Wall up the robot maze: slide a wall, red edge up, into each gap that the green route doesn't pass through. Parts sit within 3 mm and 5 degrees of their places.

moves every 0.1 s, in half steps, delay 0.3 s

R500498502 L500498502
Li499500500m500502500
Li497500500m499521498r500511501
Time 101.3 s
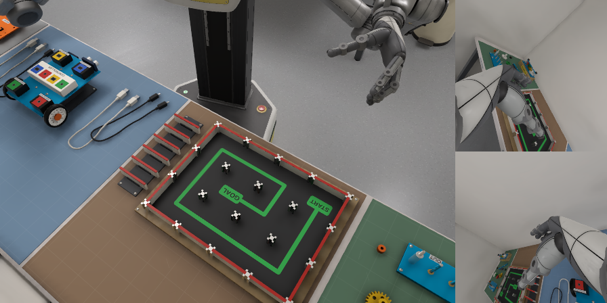C556 R380600405587519455453510412104t509490633i525612635m507613635r489613631e341659500 L562623380414516452449487585103t509510633i525388635m506387635r489387631e612676482

Li494500500m499547484r499545493
Li493500500m500557458r499563468
Lm501540455r500552443
Lm501516469r500523451
Lm501504488
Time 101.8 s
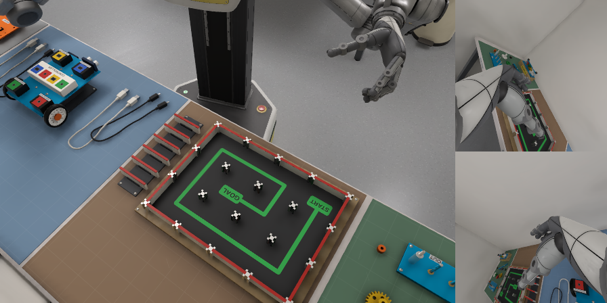C556 R380600405587519455453510412104t509490633i525612635m507613635r489613631e341659500 L562623380414516452449487585081t509510633i519388634m505437616r488434621e612676482

Lm500501493r501499492
Lm500500495
Lr501500499 B498503497
B494512491
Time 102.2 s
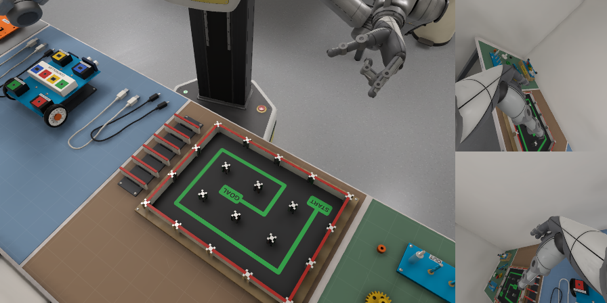C556 R380600405587519455453510412104t509490633i525612635m507613635r489613631e341659500 L562623380414516452449487585072t509510633i517389635m507453584r488457572e612676482

B489524482
B485536473
B481545465
B478552460
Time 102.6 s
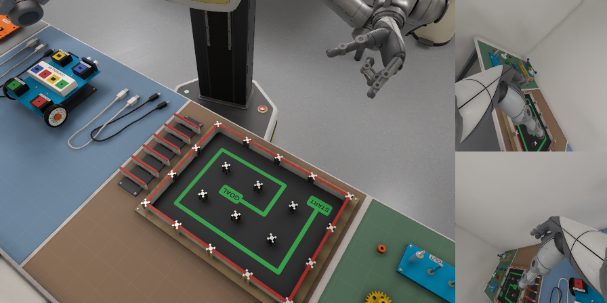C556 R380601407587519454452511413104t509490633i525612635m507613635r489613631e346659505 L562622379413517453451487586072t509510633i517389635m506453581r489457571e617676479

B476556458
B476557456
B477555457
B478552460
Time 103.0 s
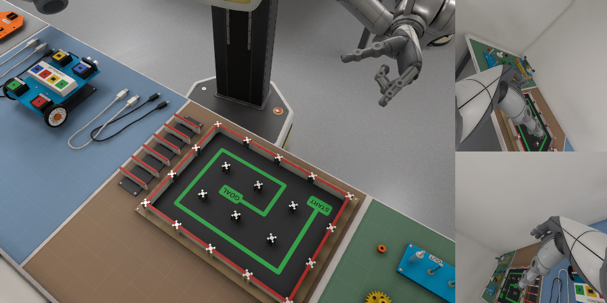C556 R391600421581519445442510419104t509490633i525612635m507613635r489613631e368659523 L568622373409516463461487591073t509510633i517389635m506453581r489457571e634676465

B480544466
B484535473
B489525481
B495513490
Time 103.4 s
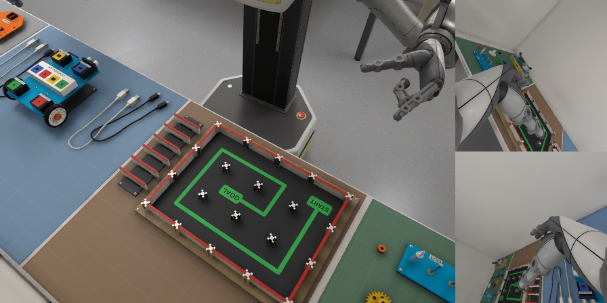C556 R406600436573519434432510428104t509490633i525612635m507613635r489613631e393659538 L575623364404516476474486596072t509510633i517389635m506453581r489457571e650675449

hold
hold
hold
hold
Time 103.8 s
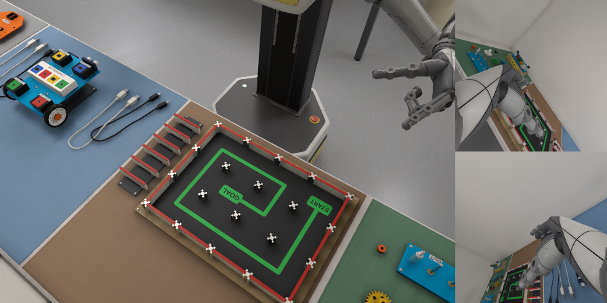C556 R410600439570519431429510430104t509490633i525612635m507613635r489613631e401659542 L576623362403516480477486596072t509510633i517389635m506453581r489457571e654675444

hold
hold
hold
hold
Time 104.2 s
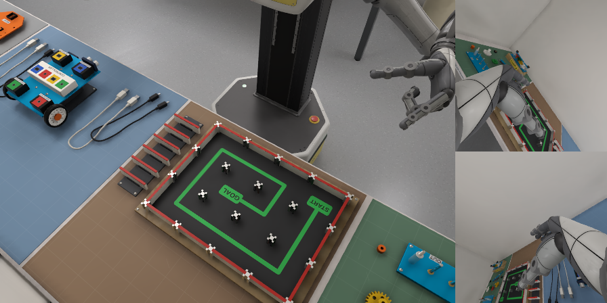C556 R410600440570519431429510430104t509490633i525612635m507613635r489613631e400659542 L576623362403516479477487596072t509510633i517389635m506453581r489457571e654676444

hold
L498498504t500498501i499501500
L484502508t501494501i500504501
L466508514498504496500t502491501i500506501
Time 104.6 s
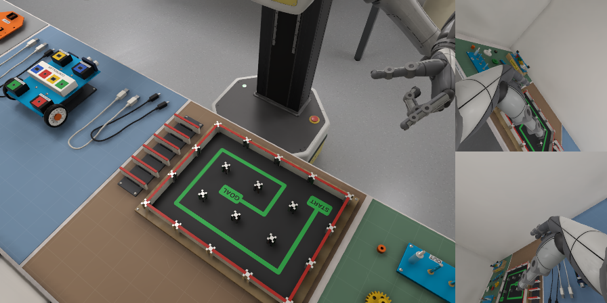C556 R410600440570519431429510430104t509490633i525612635m507613635r489613631e400659542 L576623362403516479477487596072t509510633i517389635m506453581r489457571e654676444

L444512520496510490500t502490500i500507499
L426514524494516484500i500505499
L414518528492520480500
L406520530492524476500t501498499i500504499
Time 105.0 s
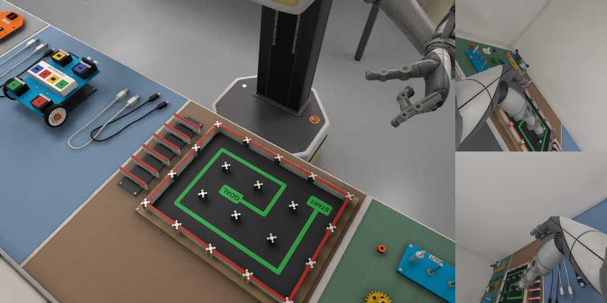C556 R410600440570519431429510430104t509490633i525612635m507613635r489613631e400659542 L570624364403518481479488597061t510504634i517398637m506453581r489457571e653675442

L402520532492526476500t501495500i500507500
L402518532492526476500t501491500i499510500e476466426
L402520534492524474500t502490500i500511500e466462418
L402520534490524474500t502489500i500510500e460460416
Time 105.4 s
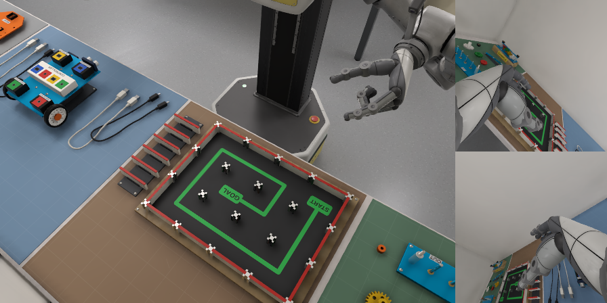C556 R410600440570519431429510430104t509490633i525612635m507613635r489613631e400659542 L551629370406532495493496600051t511497634i517404636m506453581r489457571e651669430

L402520532492526476500t502490500i500510500e450458414
L400518532492526476500t502491500i500510500e436458412
L400518532492524476500t501492500i500511499e422464412
L400518532490524476500t501493500i500507499e408470418
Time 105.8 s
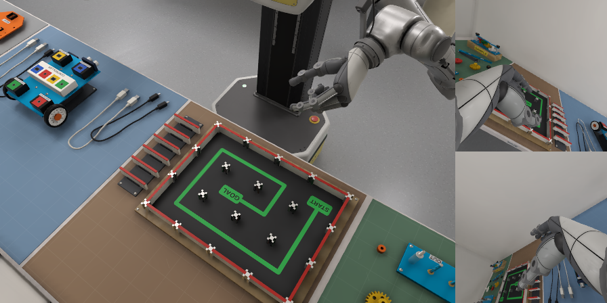C556 R410600440570519431429510430104t509490633i525612635m507613635r489613631e400659542 L526635379415551511514502599030t513483634i516419636m506453581r489457571e643661413

L400522532490526474500t501492500i500506500e396474424
L402522534492526474500t502491500e390480434
L402528534492524476500t501497500i500504500e384488446
L404534532490524476500t501497500e384492458
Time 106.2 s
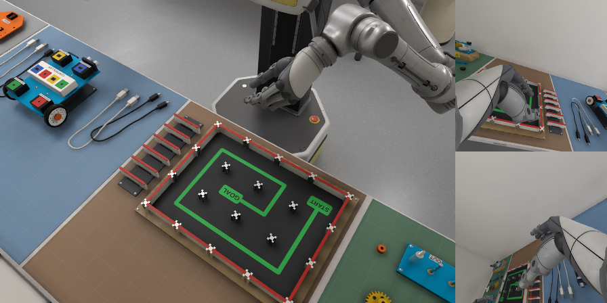C556 R410600440570519431429510430104t509490633i525612635m507613635r489613631e400659542 L505641386429567522533504594016t515473634i517429635m506453580r489457571e624655395

L408544530490526476500i500504499
L414552528492524478500t501486496i502515495m500500497r500500498
L432562524494518482500t500499500i499500500m500500499r500500501
L454564518496512488500t500496499i500502500r500499500
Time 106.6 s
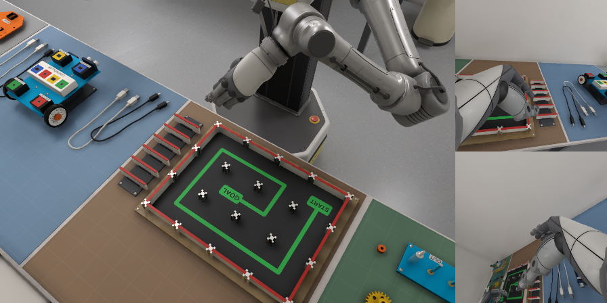C556 R410600440570519431429510430104t509490633i525612635m507613635r489613631e400659543 L485650393448580529551503586008t516468634i517433635m506453580r489457571e600652386

L476554510t500489497i501509497m500500498r500499498
L492540504t499503501i499495501m500500501r500500501e494530514
L498522502r500501501
hold
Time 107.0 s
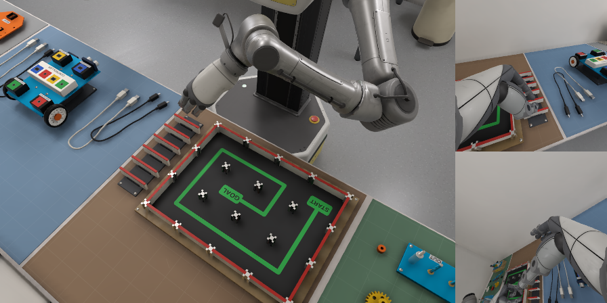C556 R409600440570519431429510430104t509490633i525612635m507613635r489613631e400659543 L474663397459586531559500581000t517459632i518441633m507453579r489456570e589655385

hold
hold
hold
hold
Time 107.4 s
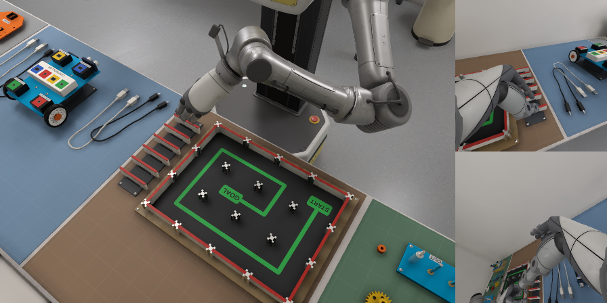C556 R409600440570519431429510430104t509490633i525612635m507613635r489613631e400659543 L473666397458586531559500581006t516466634i517433635m507453580r489457571e589658387

L504496500
L506496502
hold
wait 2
L500518500
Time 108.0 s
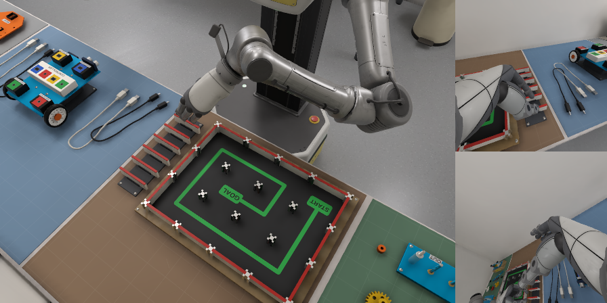C556 R409600440570519431429510430104t509490633i525612635m507613635r489613631e400659543 L474666397458586531559500581007t516466634i517433635m507453580r489457571e589658387

L498538500500502500500
L500542500
L502538500
L502530502
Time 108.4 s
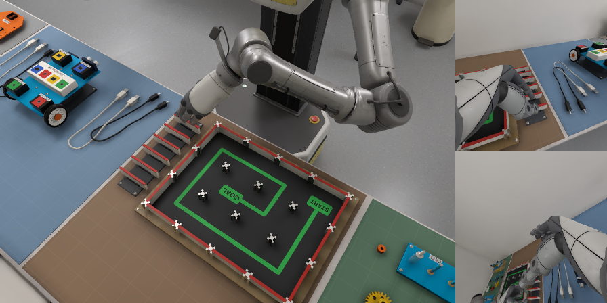C556 R409600440570519431429510430104t509490633i525612635m507613635r489613631e400659543 L473670397459586531560500580007t516466634i517433635m507453580r489457571e590660388

L502520502t500499500i500501500
L502510500t501495500i501504500
L502504500
Li500504500
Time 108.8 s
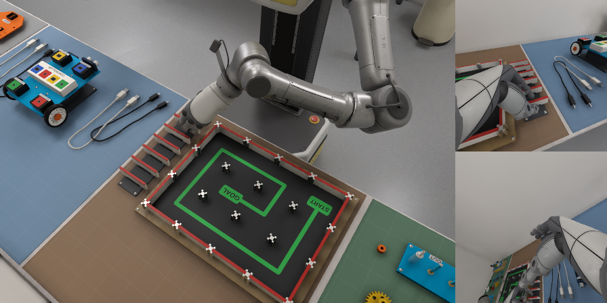C556 R410600440570519431429510430104t509490633i525612635m507613635r489613631e400659543 L473677397459586531560500580006t516466634i517434635m507453580r489457571e592663390

Lt501496500i500504500
Li500504500
Lt501497500i501504500
Lt500496498i501505498
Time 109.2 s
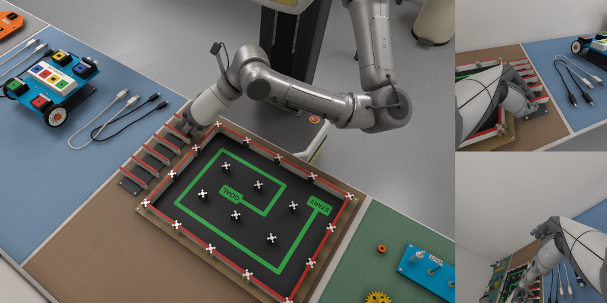C556 R409600440570519431429510430104t509490633i525612635m507613635r489613631e400659543 L473678397459586531560500580000t517461634i517438635m507453580r489457571e592663390

Lt502483493i503517492m500500497r500499498
L500496502t503471486i505528485r500500497
L502482502t504468484i507531483m500500496r500500497
L504466500t503469485i506530484m500500497r500500497
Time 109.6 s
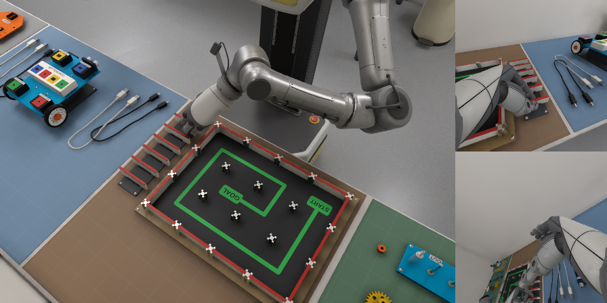C556 R409600440570519431429510430104t509490633i525612635m507613635r489613631e400659543 L473678397459586531560500580000t517459634i518441635m507453580r489457571e592663390

L506452498t503469485m500500497r500500497e490480488
L514444492498496500500t503469485m500500497r500500497e494476486
L530448480498484500500t503469485i506530483m500500497r500499497e508474488
L546460470500470498500t503470485m500500497r500499497e524476490
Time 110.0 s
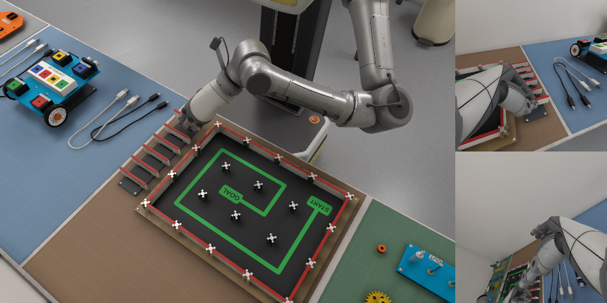C556 R410600440570519431429510430104t509490633i525612635m507613635r489613631e400659543 L474672396459586531560500580000t517457633i518442635m507453575r489456567e591660388

L554478464500464498500t503470485m500500497r500499497e528484496
L556492462500462498500t503470485m500500497r500499497e530492500
L558500462500462498500t503470485m500500497e530494504
L556500462498462498500t503470485m500499497r500499499e530490502
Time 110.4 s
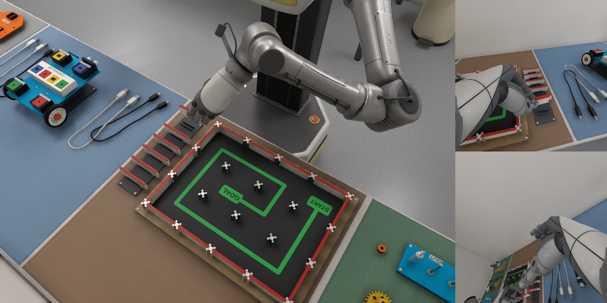C556 R410600440570519431429510430104t509490633i525612635m507613635r489613631e400659543 L483663389453586520540500592000t517457633i518441635m507452571r489455562e595655386

L556500462498460496500t503470485i506531483r500499499e520494502
L556500462498460496500t503470485
L556500460498462496500t503470485
L556500462500462496500t503470485e522474494
